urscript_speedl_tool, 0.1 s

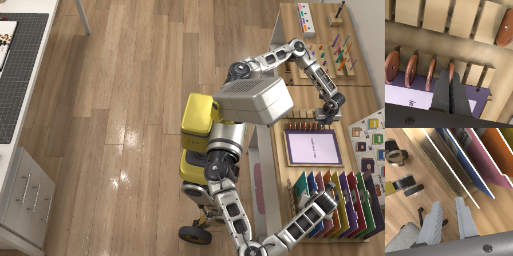R 443 1264 396, 9 98 19, 92 0 -40, 20. L 645 1467 885, 0 100 0, 100 0 0, 3. Base. Camera 2310, 1 86 51, 100 -1 0

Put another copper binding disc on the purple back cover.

speedl(in_tool([0.000, 0.000, 0.000, 0.00, 0.00, 0.00]), a=5) # right
rq_move(208) # right
speedl(in_tool([-0.008, -0.001, -0.021, 0.00, 0.00, 0.00]), a=5) # left
rq_move(215) # left
set_base([0.000, 0.000, 0.00])
